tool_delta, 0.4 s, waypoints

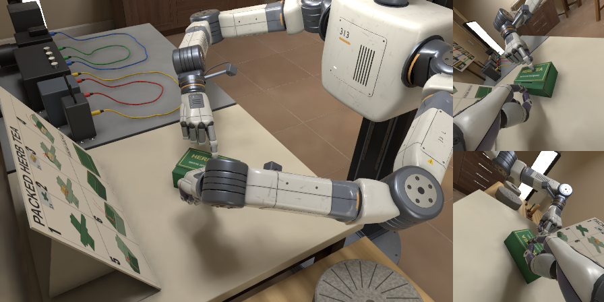R -48 615 766, 4 97 -22, 18 -22 -96, 0, tips 33 78 94, 28 111 121, 5 40 64, -10 37 59, -22 38 55. L -36 620 577, -4 99 10, 40 10 -91, 0, tips 33 -79 95, 29 -110 121, 6 -40 64, -10 -38 59, -22 -37 54. Base. Camera 1462, 0 63 78, 100 -1 0

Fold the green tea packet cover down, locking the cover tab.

R501497470504500500500t500499500i500497501m500500500r500500500l500500500 L487535460497500489500i500500501m500500500r500500500l500500500
